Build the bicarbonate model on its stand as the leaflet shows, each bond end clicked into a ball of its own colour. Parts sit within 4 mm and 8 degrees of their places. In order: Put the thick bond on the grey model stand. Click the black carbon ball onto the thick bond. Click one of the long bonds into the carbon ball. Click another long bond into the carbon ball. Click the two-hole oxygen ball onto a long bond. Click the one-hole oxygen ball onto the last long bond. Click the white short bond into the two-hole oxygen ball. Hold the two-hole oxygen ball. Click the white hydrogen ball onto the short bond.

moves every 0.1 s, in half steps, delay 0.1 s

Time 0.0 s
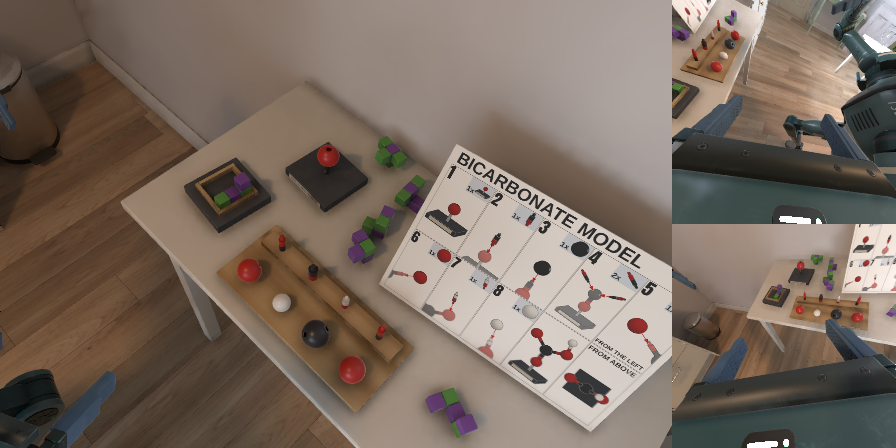C558 R438623280524556579595502469110e443648190 L381634355555549432430482431110e302664387

hold
B503499501
B509495505
B518490509
B528484514
B536480518
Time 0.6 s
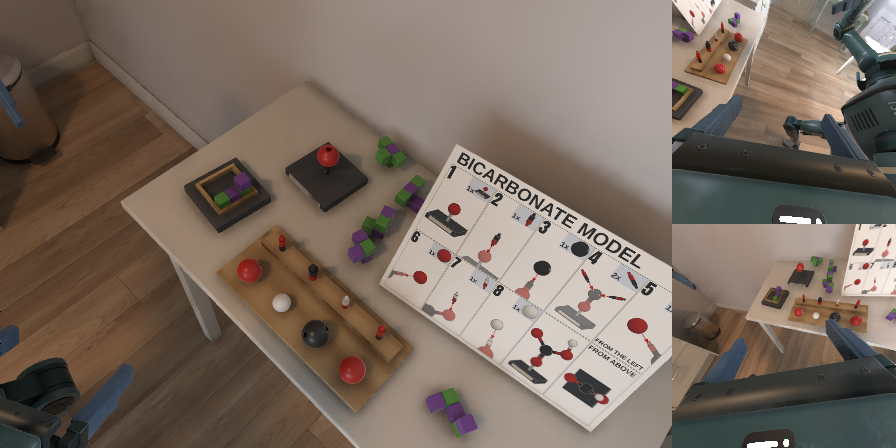C558 R445623283523556580596502472110e453648193 L387634357556549433432482429110e307664387

B543477522
B549474524
B555471527
B558469528
B559469529
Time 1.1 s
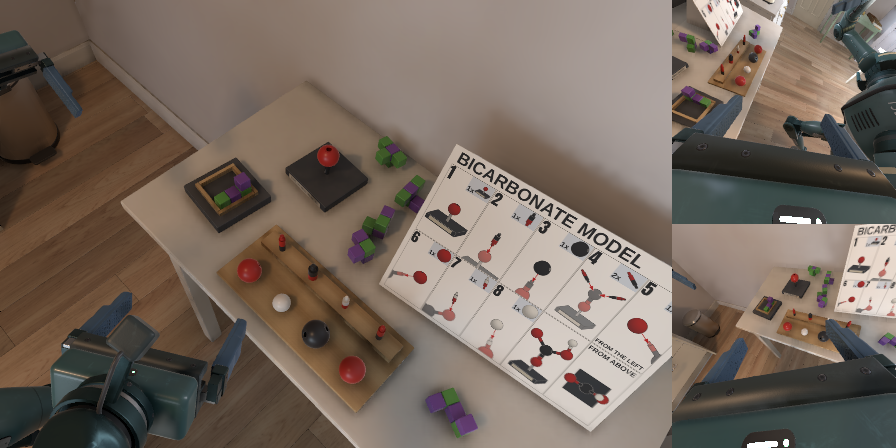C558 R474623296515556581598502481110e489648207 L408634364562549439439482423110e326664386

B559469530
B558469529
B556470528
B551473526
B546476523
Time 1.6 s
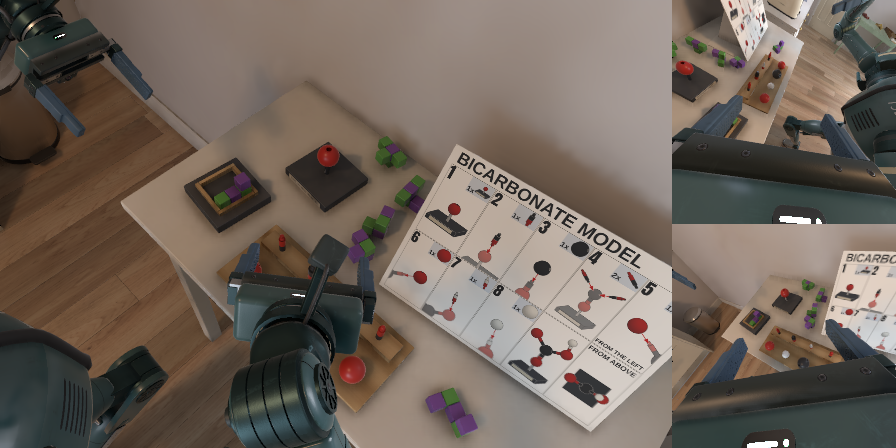C558 R504623314506556582600502492110e529648227 L431634374569549446447482417110e347664388

B539479519
B532482516
B523487512
B514492507
hold
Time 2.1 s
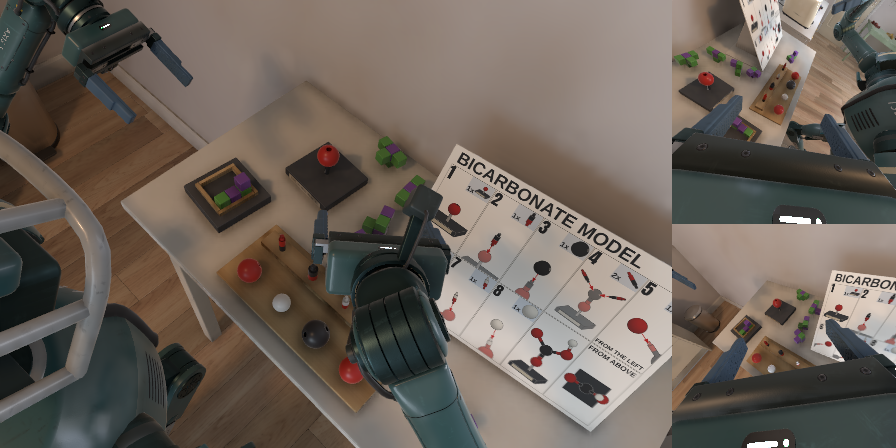C558 R518623324501556583600502497110e548648238 L443634380571549450452482414110e357664389

hold
hold
hold
hold
hold
L503502499500500500460
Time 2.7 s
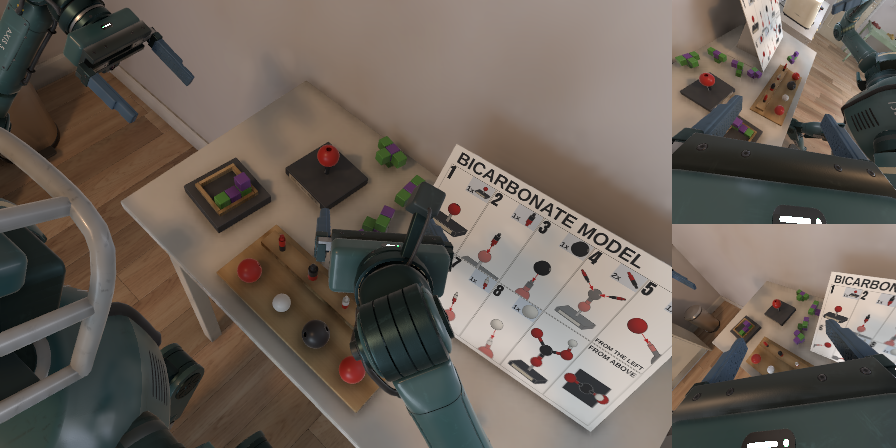C558 R518623324502556583600502497110e548648238 L442634380571549450452482414110e357664389

L516510492501496503460
L535522484504490506460
L556536473507484509460
L570546466509480510460
L576550462508478512460
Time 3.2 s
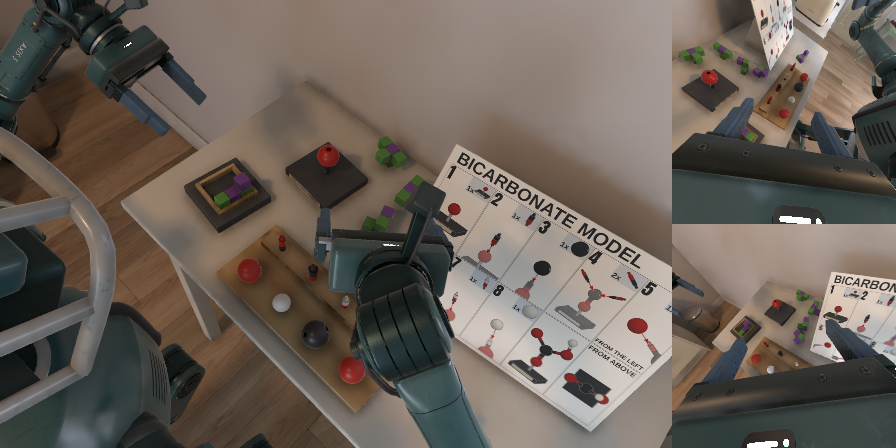C558 R518623324502556583600502497110e548648238 L454641375573555460462483409072e361664391

L579554459508476512468
L578554456508476512500
L575554455510474513500
L570554451510474513500
L567556447510474513500
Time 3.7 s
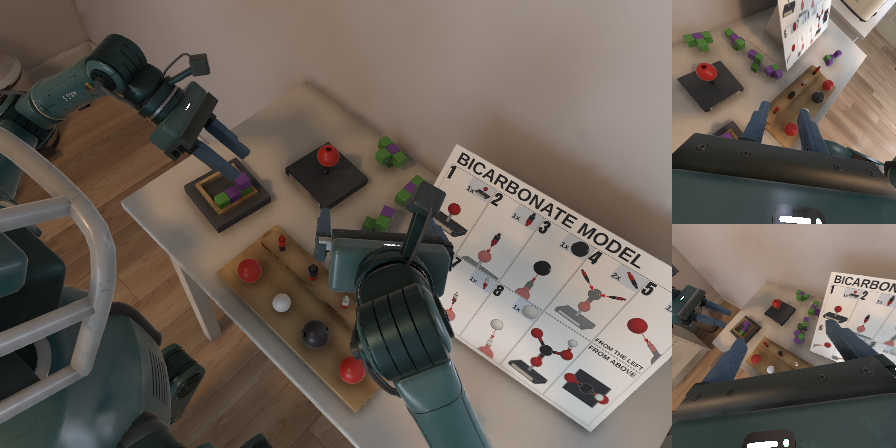C558 R518623324502556583600502497110e548648238 L474656363572567481486488402040e379665394

L562558443509474515500
L558558442509474515500
L555558438512474513500
L552560441510476513500
L548568452508480512500
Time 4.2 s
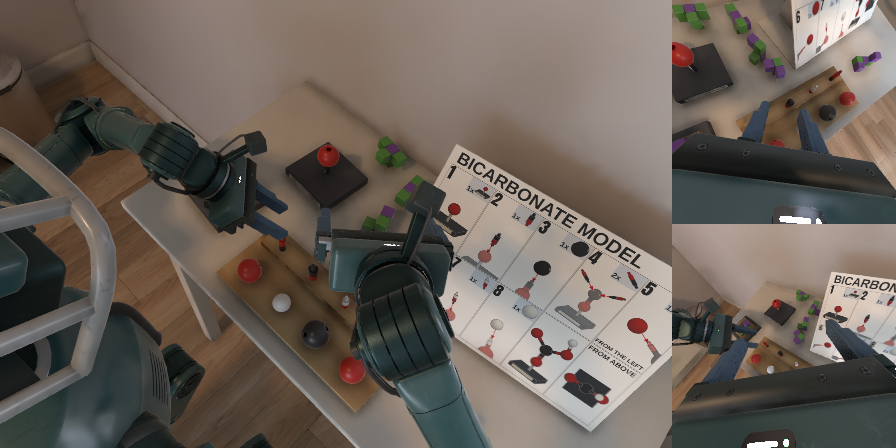C558 R518623324502556583600502497110e548648239 L490672348565576504510497401040e407666392

L542574465505484509500
L531566482503490503500
L519550497
L508530501
hold
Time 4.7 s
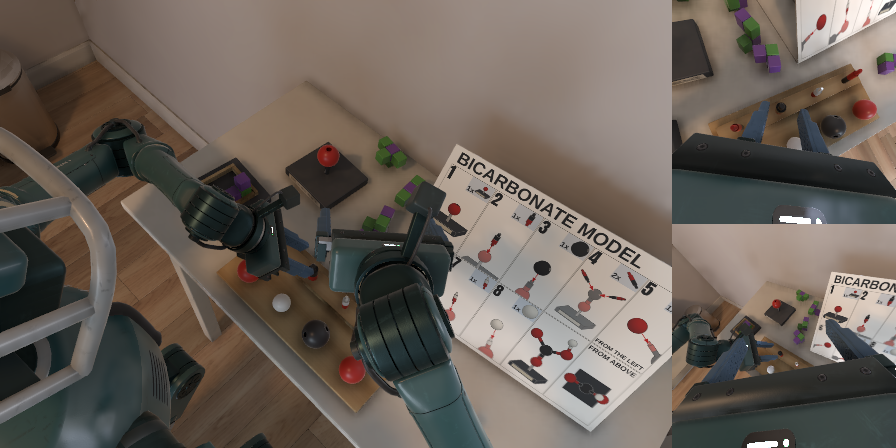C558 R518623324502556583600502497110e548648238 L498687343561579511519500402040e415672387

hold
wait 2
L504514502
L510530502
L514542503
L514544503
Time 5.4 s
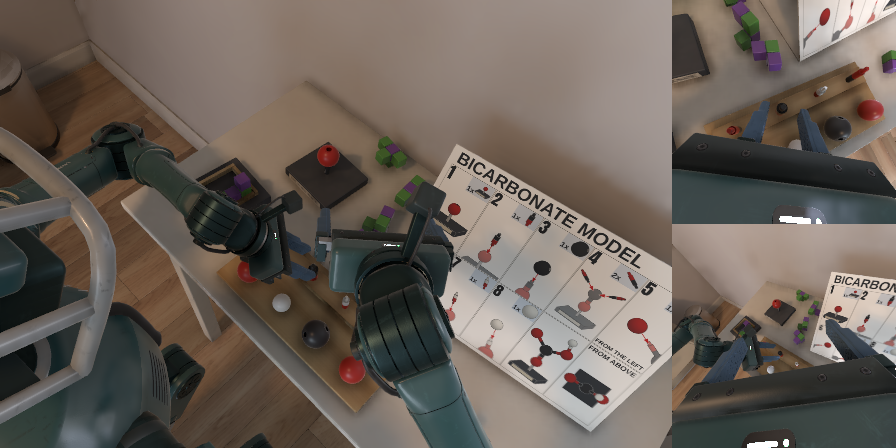C558 R518623324502556583600502497110e548648238 L499691344561578511519500402040e414675386

L512536503
L508526501
L506520500
L506518502
L504510502
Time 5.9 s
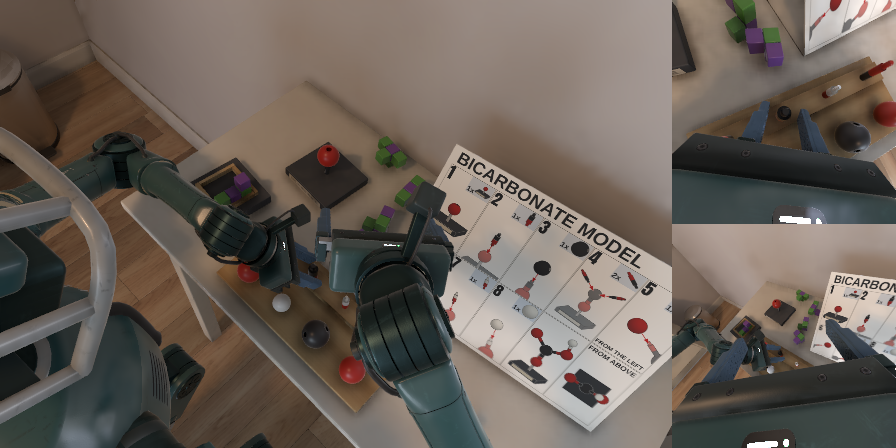C558 R518623324502556583600502497110e548648238 L502699344561578511519500402040e414678385

L500504500
hold
L500500500499500502460
hold
hold
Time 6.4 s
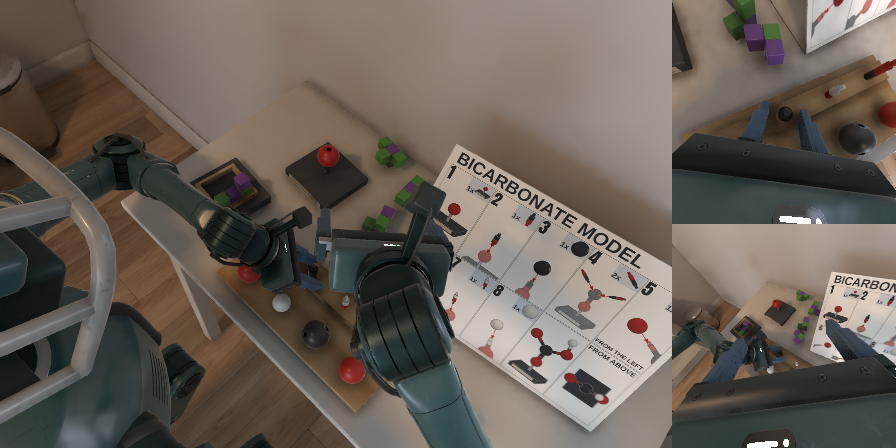C558 R518623324502556583600502497110e548648238 L502700344560579511518500402030e414678385

hold
hold
hold
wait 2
L500484500
L500468500
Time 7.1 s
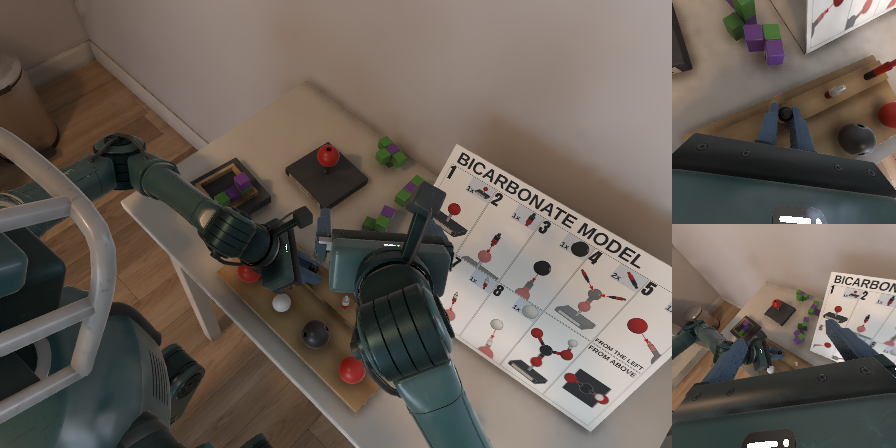C558 R518623324502556583600502497110e548648238 L502700344560579511518500402016e414678385

L500448500
L501436503
L501422518502498501500
L500422537502494501500
L500438565500488500500
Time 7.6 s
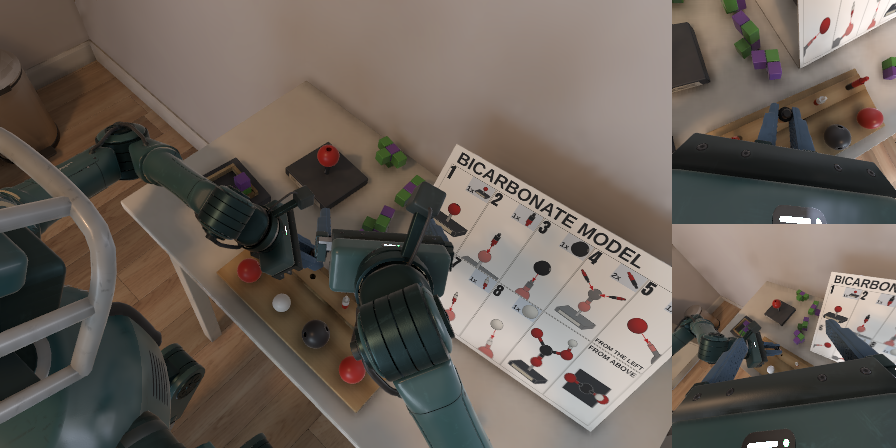C558 R518623324502556583600502497110e548648238 L502683347560579512519500402016e418669387

L499460588500484500500
L497474598500482500500
L498478601500482500500
L498480601500482500500
L497480602501480498500
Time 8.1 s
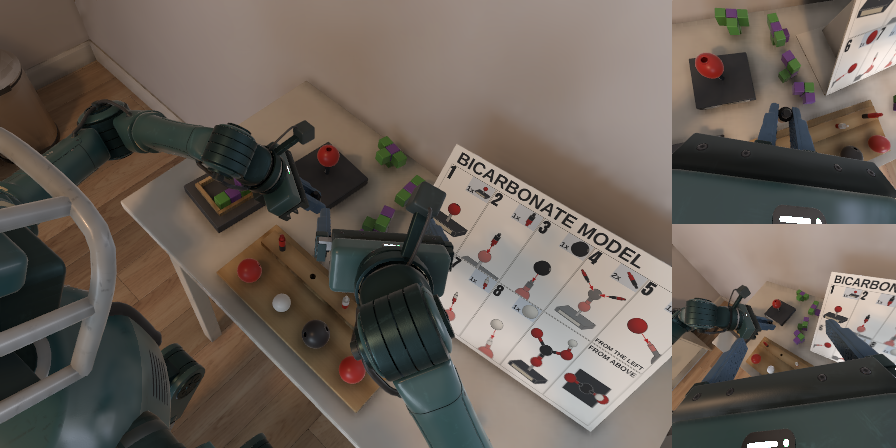C558 R518623324502556583600502497110e548648238 L502674371557579521534500406016e409663392

L496480600501480498500
L498482601500482500500
L497496596500484500500
L498512585502484501500
L497528555
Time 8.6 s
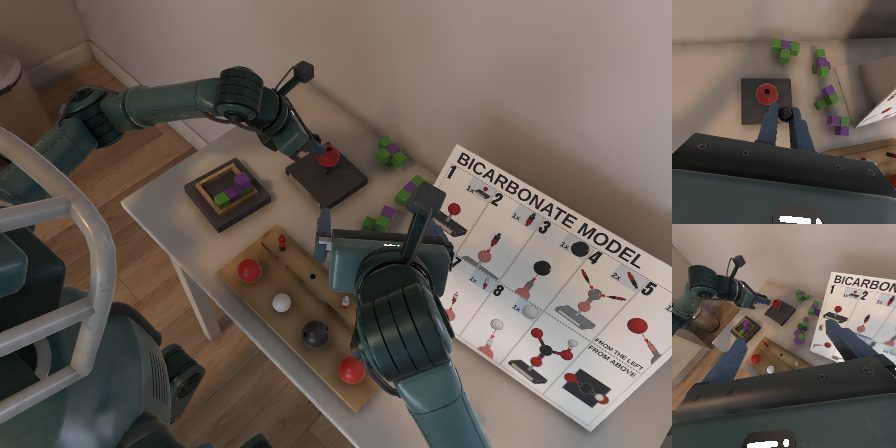C558 R518623324502556583600502497110e548648238 L501671397554579529549499413016e405661394

L499538519
L500528500
hold
hold
hold
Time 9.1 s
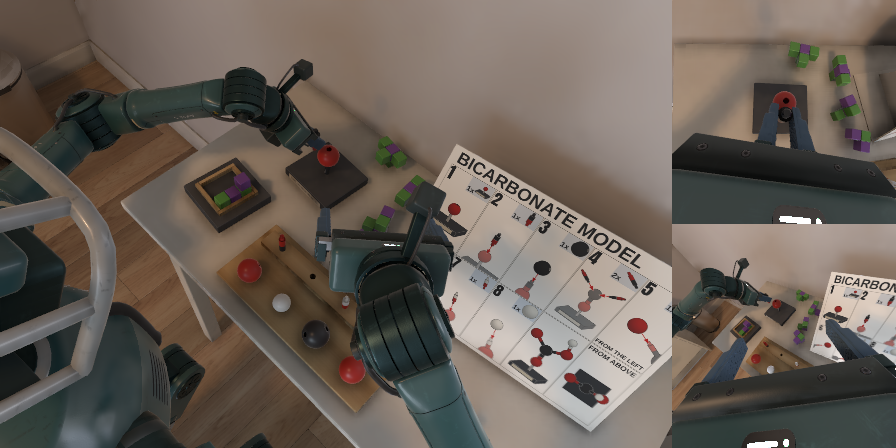C558 R518623324502556583600502497110e548648238 L501676402553579532551500414016e403663394

L515500506
L531502515
L534506516
L529508514
L517506507
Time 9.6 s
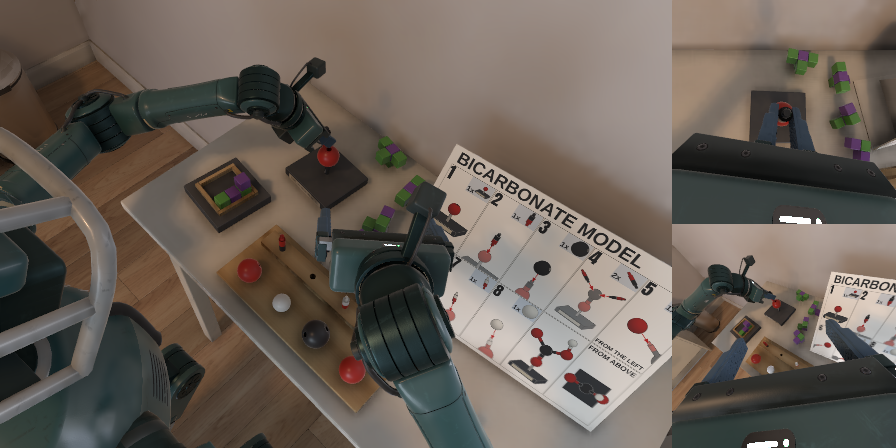C558 R518623324502556583600502497110e548648238 L507677405552579531551500414016e408663392

L506506502
L501508498
L499510497
L500512500
L500512500
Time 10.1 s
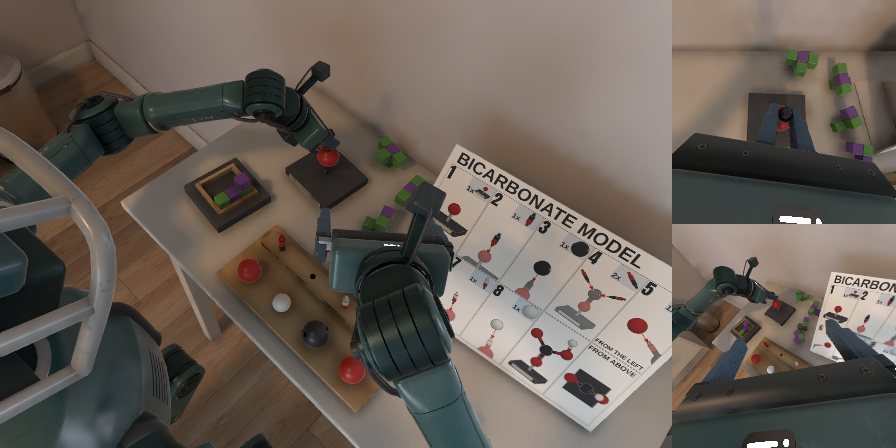C558 R518623324502556583600502497110e548648238 L508680405553579531551500414016e409664392

L500514500
L500518500
L499520502
L499520502
L499524502
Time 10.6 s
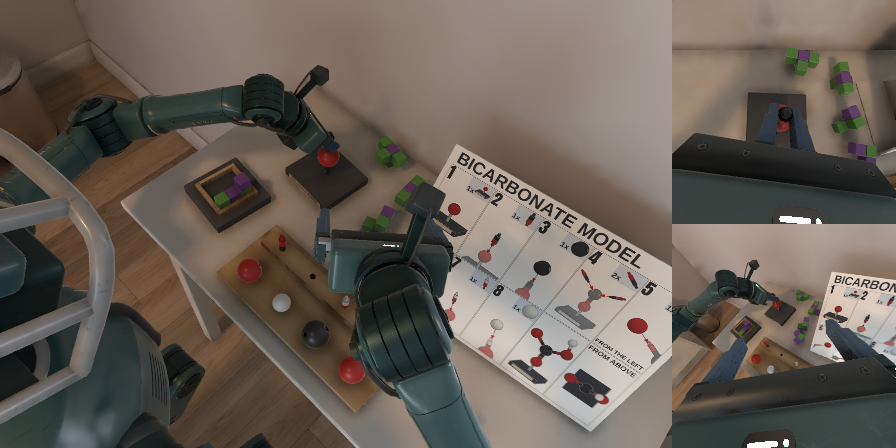C558 R518623324502556583600502497110e548648238 L508681405554578532551500414016e408665392

L500526500
L500526500
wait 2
L499512502
L499504502
L500498500
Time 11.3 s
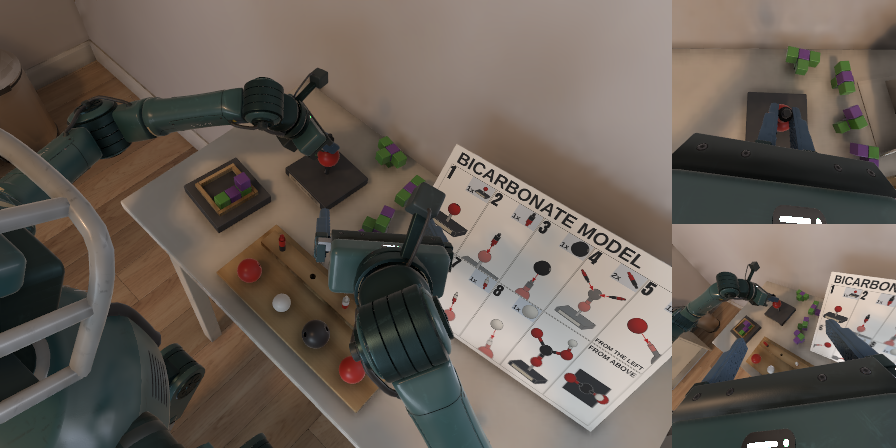C558 R518623324502556583600502497110e548648238 L508682405553578532551500414016e408665392

L500494500
hold
hold
L500496500
L500498500501498498524
L500500500
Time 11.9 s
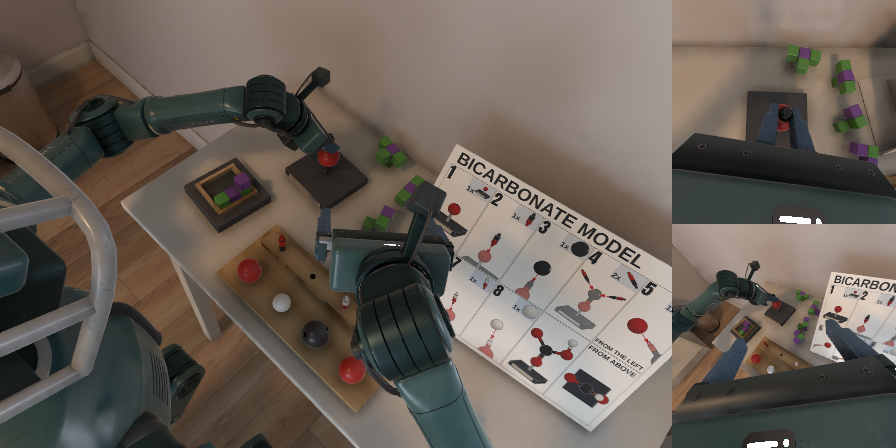C558 R518623324502556583600502497110e548648239 L508682405552579531551500414016e408665392

L500502500500500500500
hold
hold
hold
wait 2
L493482497
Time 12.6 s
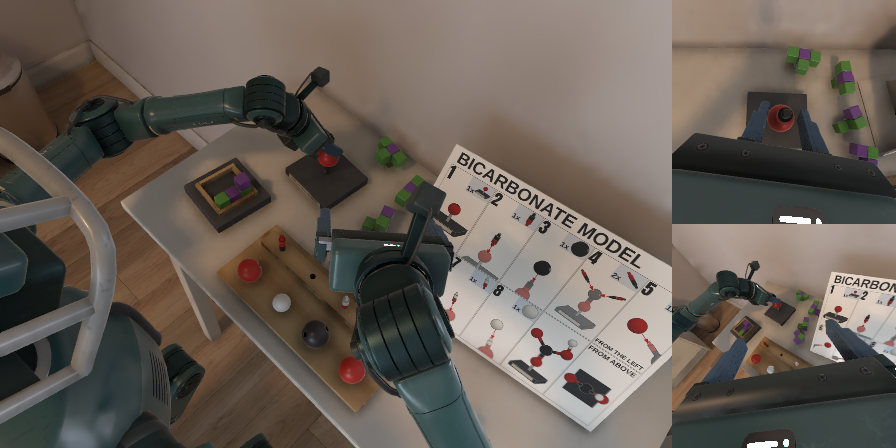C558 R518623324502556583600502497110e548648238 L508682405553579532552500414040e408665392

L484462491
L476440484
L475434477500504500528
L481448456500518500500
L487474436499530502500
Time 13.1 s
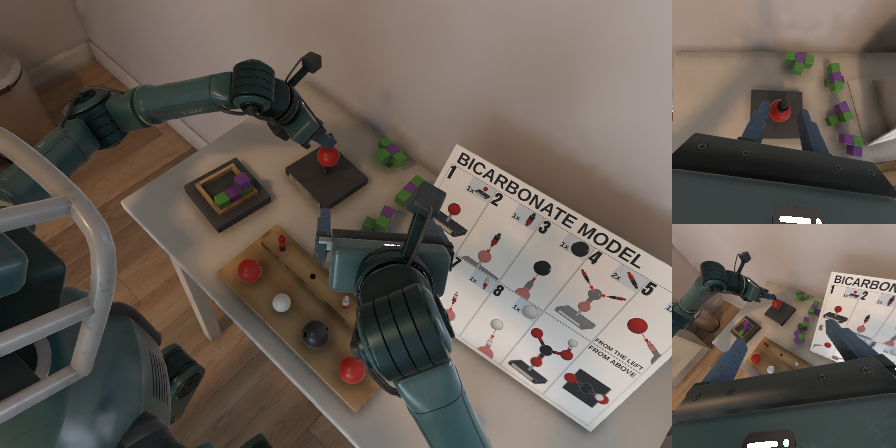C558 R518623324502556583600502497110e548648238 L503670400554579530549500413048e406660394

L494496431499534502500
L500506431498536499500
L502510432498536499500
L500512431500536500500
L501512429500538500500
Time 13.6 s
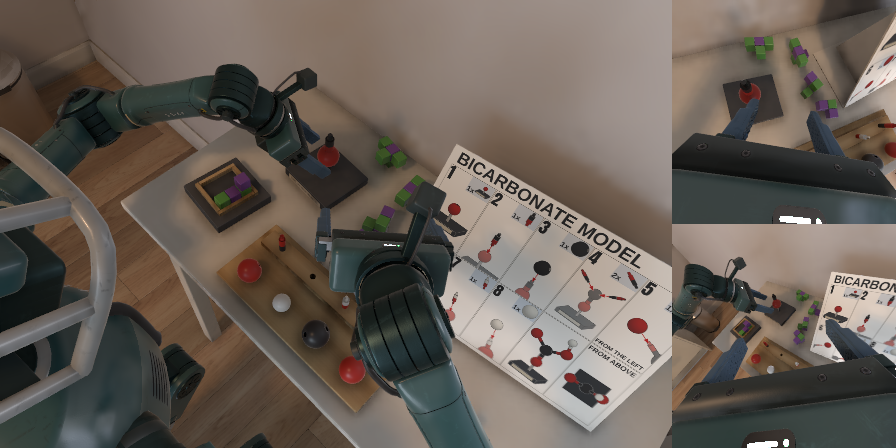C558 R518623324502556583600502497110e548648238 L502669382560579511519500402068e405662394

L500512431500536500500
L498510430498536499500
L498510432498536499500
L498510432500538500500
L498510432500536500500
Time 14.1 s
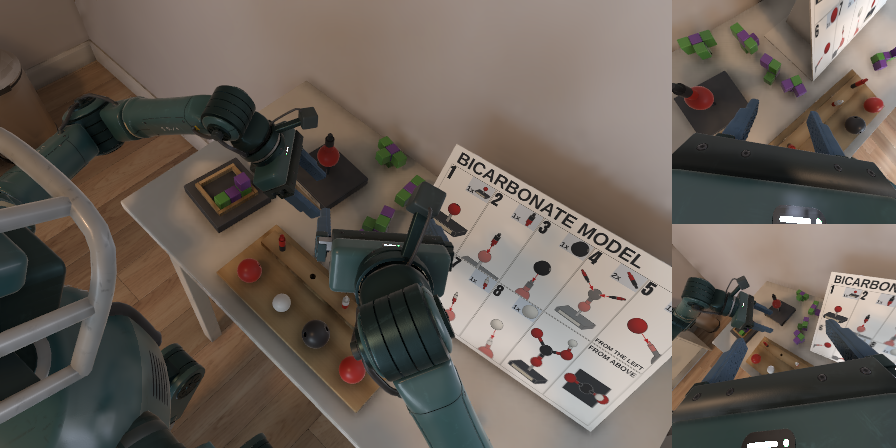C558 R518623324502556583600502497110e548648238 L501672363561579491485500401068e406665392

L498512430500536500500
L496512431499536502500
L496512431497536501500
L496510431498536499500
L498510432500536500500
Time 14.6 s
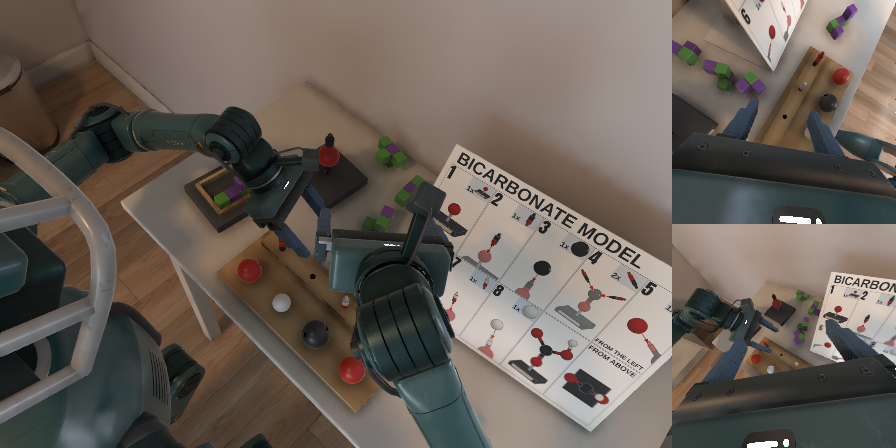C558 R518623324502556583600502497110e548648238 L501675344554579470453500412068e412668390

L497510434500536500500
L495512433500536500500
L496518431500536500500
L499534433500532500500
L504548437498528499500
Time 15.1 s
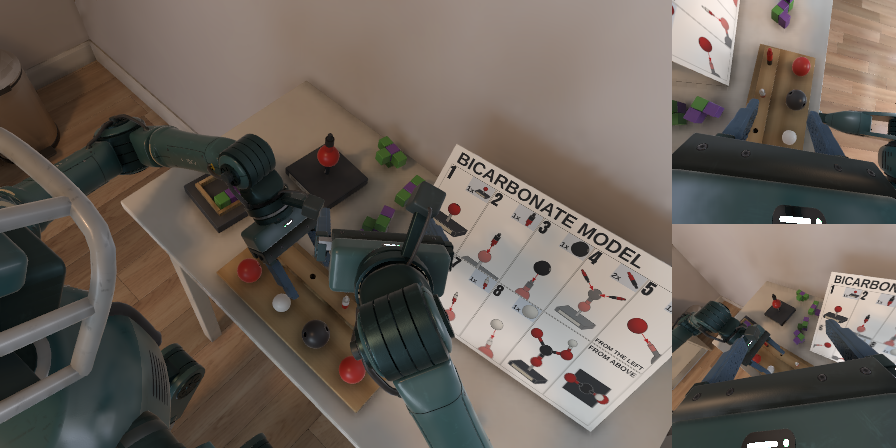C558 R518623324502556583600502497110e548648238 L500679326541579455426500433068e420671385

L507552457498516499500
L507546477
L506528491
L501510498500500500500
hold
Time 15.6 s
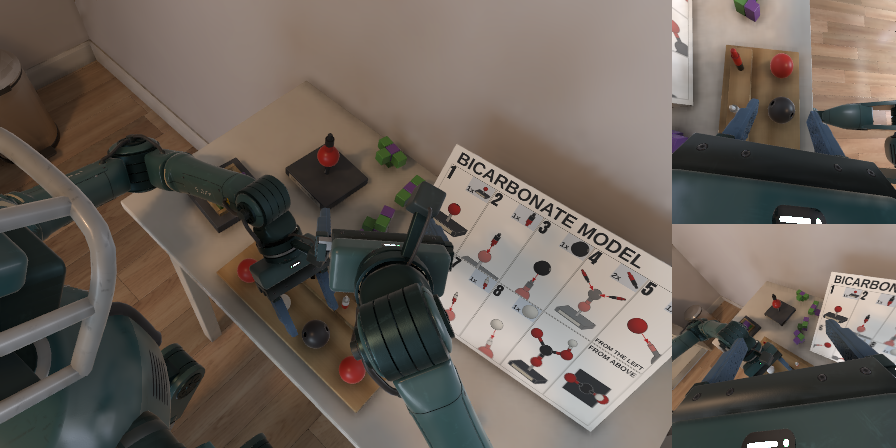C558 R518623324502556583600502497110e548648238 L501690318537579450420500440068e422676382

hold
L503514497
L506532491
L507544488
L507546488
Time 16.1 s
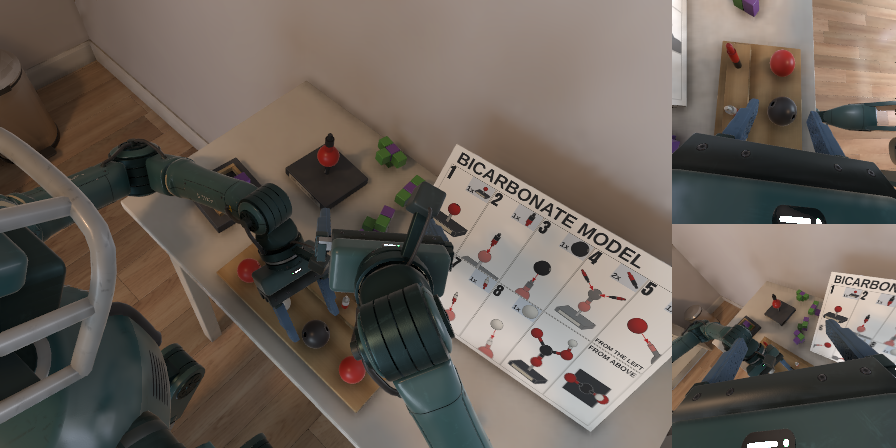C558 R518623324502556583600502497110e548648238 L502696316537579450420500440068e422679381

L506538490
L506530491
L504522495
L502518494
L502510496
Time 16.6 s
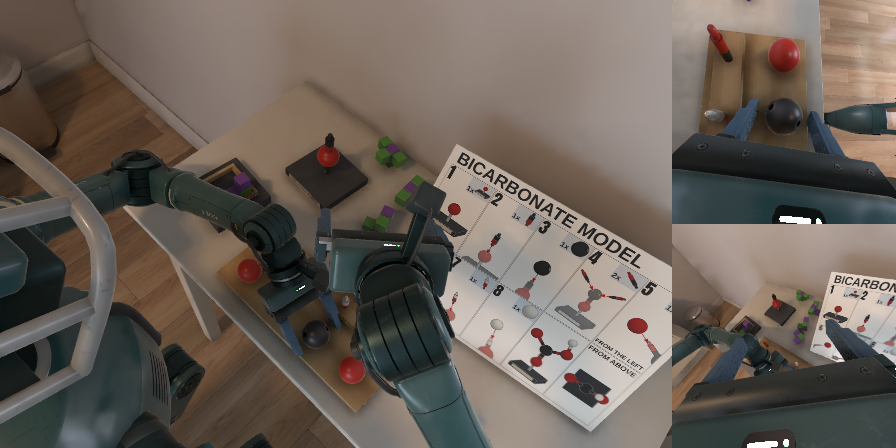C558 R518623324502556583600502497110e548648238 L504704314537579450420500440068e421683379

hold
hold
L500500500500500500460
L500500500500500500460
L500500500500500500460
L500500500500500500460
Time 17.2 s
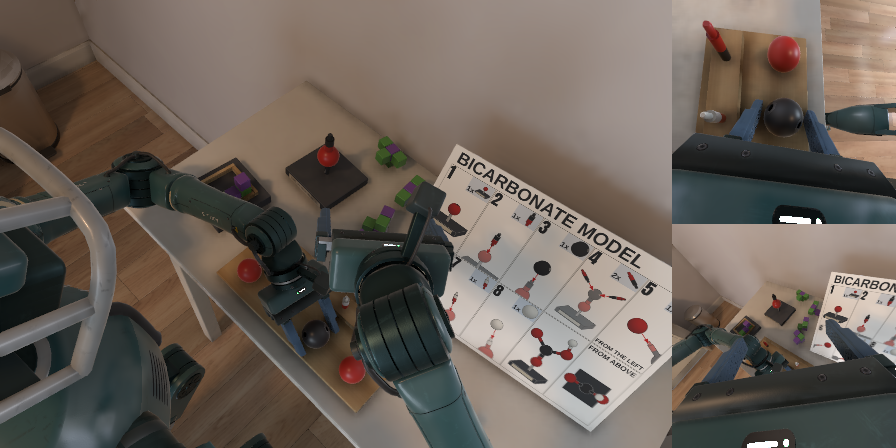C558 R518623324502556583600502497110e548648238 L504704314537579450420500440049e421683378

L500500500500500500460
L500500500500500500490
L500500500500500500490
L500500500500500500490
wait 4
R510504491497508501500 L500482500
R521510480495516502500 L500462500
R530516469490524504500 L500438500
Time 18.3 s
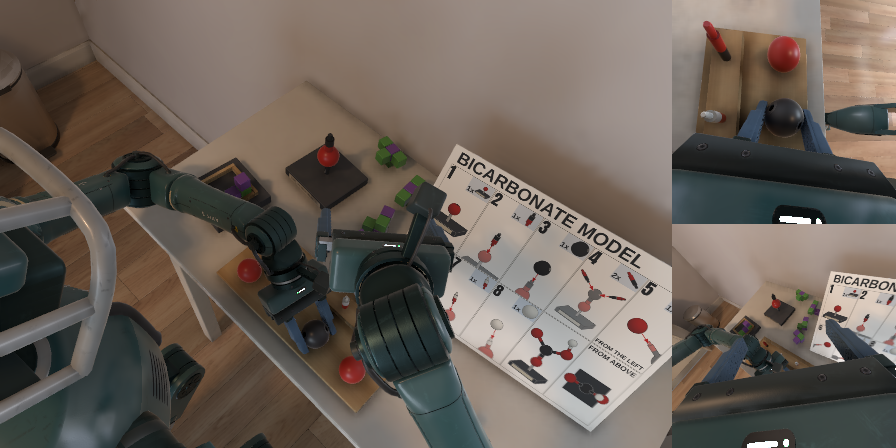C558 R519624323504557582600502493110e548647237 L504702314537579450420500440046e422681379

R539520462487530505500 L500422504500498500500
R543520459485532505500 L502420520500486500500
R543520457484534507500 L505428536500474500500
R543520457484534507500 L504448549500466500500
R543520459485532505500e494484467 L502466553500462500500
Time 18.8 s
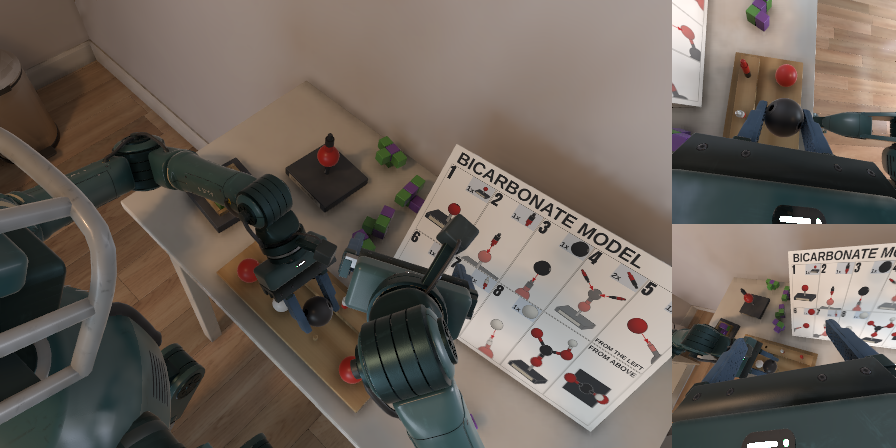C558 R530629312523568570593505465110e547645229 L504683320543579456428500430046e424671383

R533516466488526504500e494482467 L504480554500462500500
R523512475492520503500e495486476 L504484554500462500500
R512506487 L503484555502462501500e483494510
R504502495 L501484555502462501500e485494509
L501486555500462500500
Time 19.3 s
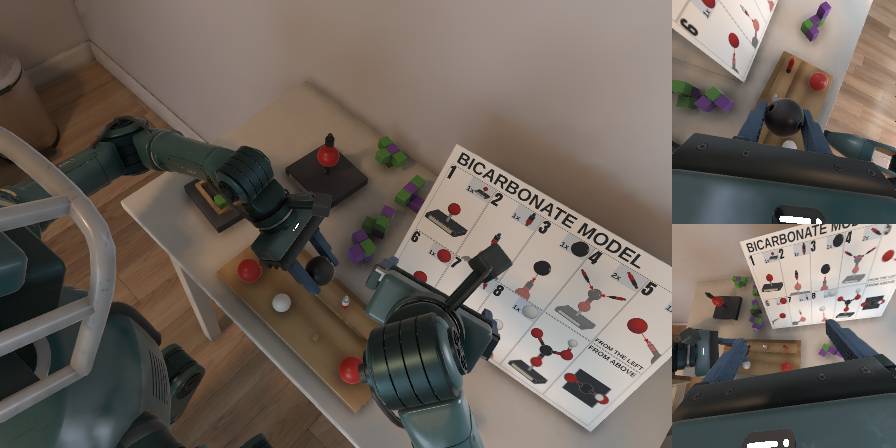C558 R536632305533573560586504448110e546642223 L505677334556579474458500409046e419669387

R500500500 L501486555500462500500
L501484555500462500500
L500484554500462500500
L500484554500462500500
L499486556502462501500
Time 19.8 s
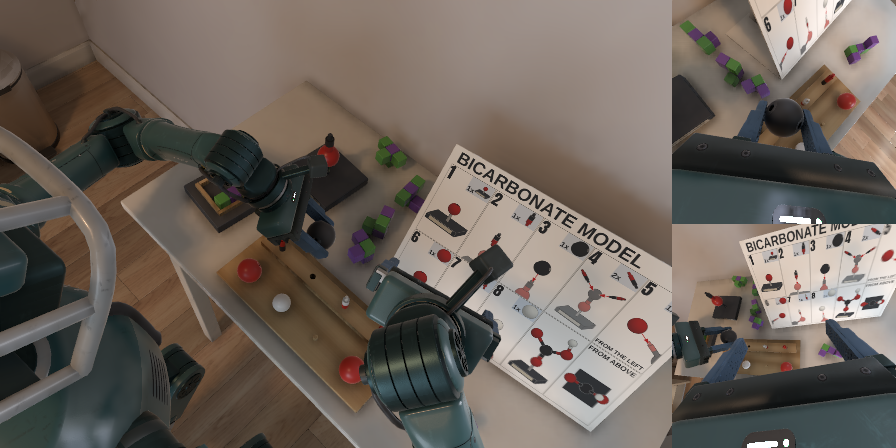C558 R537632305532573560586504449110e546642223 L505673349561579495492499400046e416665389

L499486556502462501500
L500486554500462500500
L498484553500462500500
L497484555502462501500
L498484553502462501500
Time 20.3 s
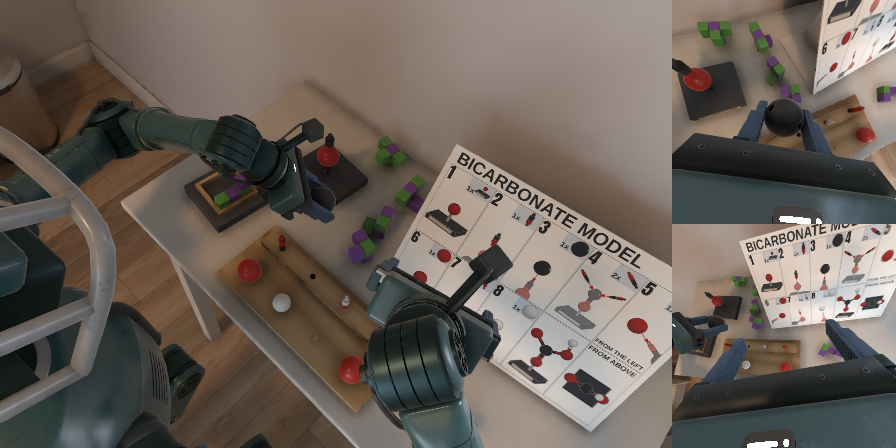C558 R537632305532573560586504449110e546642223 L504669364559579517528500404046e416661390

L498484553500462500500
L495486554500462500500
L496486552501464498500
L496484552503462499500
L495484554502462501500e508470501
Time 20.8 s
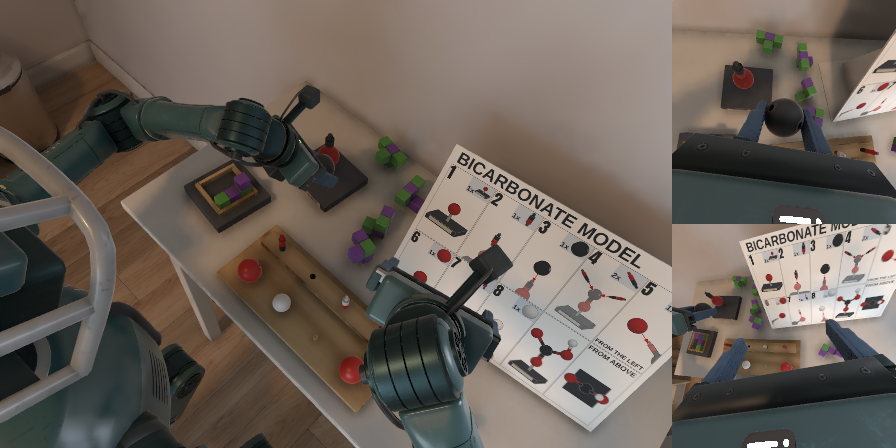C558 R536632305532573560586504449110e546642223 L503665378550579536559499420046e418657390

L495486554500462500500e500454506
L493490553500462500500e498452506
L494496552500462500500e504466500
L494506547500466500500e504472500
L496526531500478500500e497484503
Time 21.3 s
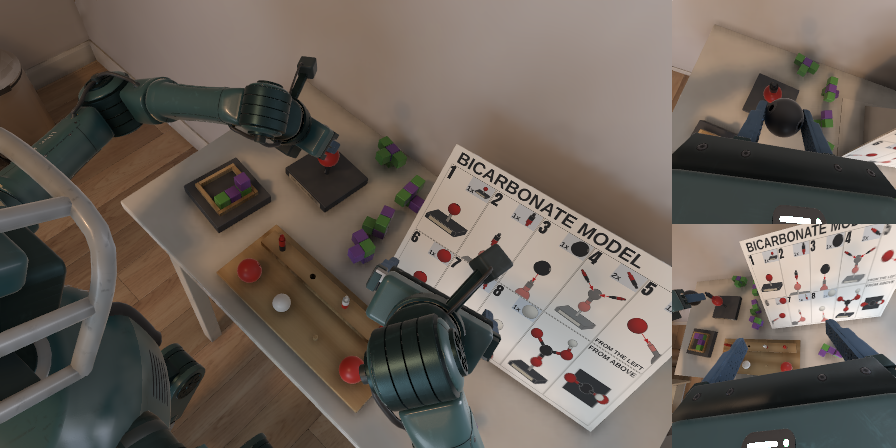C558 R536632305532573560586504449110e546642223 L502663393534579552584500445046e418647391

L497540514500490500500
L498528504
hold
L501500498
hold
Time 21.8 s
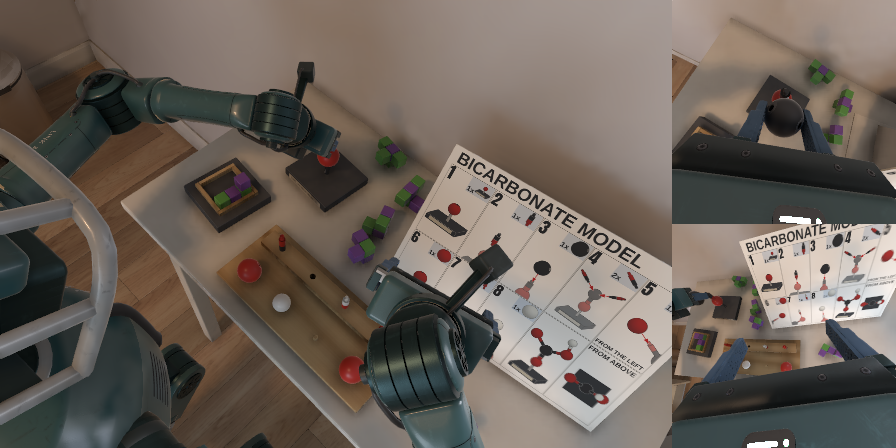C558 R537632305532573560586504449110e546642224 L502669396530579554588500452046e418648391

L502502501
L507502514
L515502528
L522502537
L523502540
L517504533
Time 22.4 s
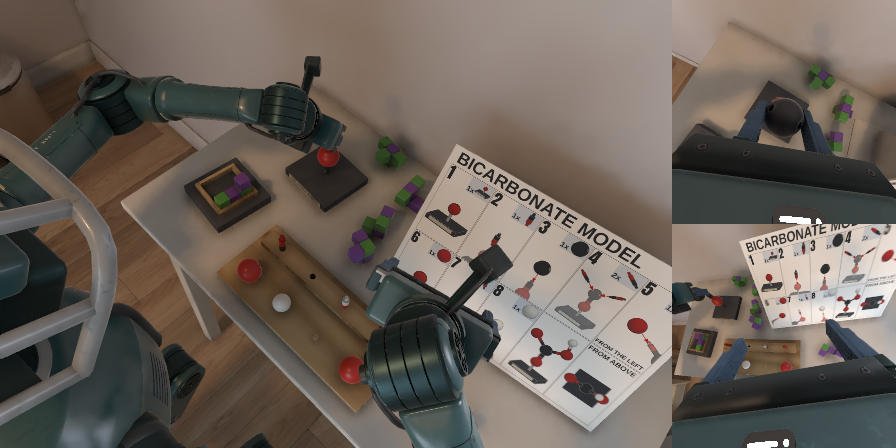C558 R537632305532573560586504449110e546642224 L505669402530579554588500452046e419648390

L514506525
L507508514
L503508503
L500508500
L498510499
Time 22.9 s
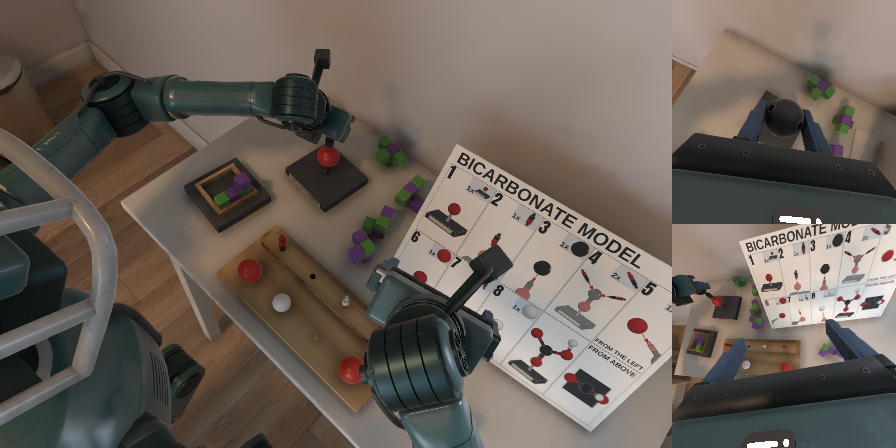C558 R537632305532573560586504449110e546642224 L508671406530579554587500452046e420648390

L498512499500498500500
L500512500
L500514500
L500514500
L500514500
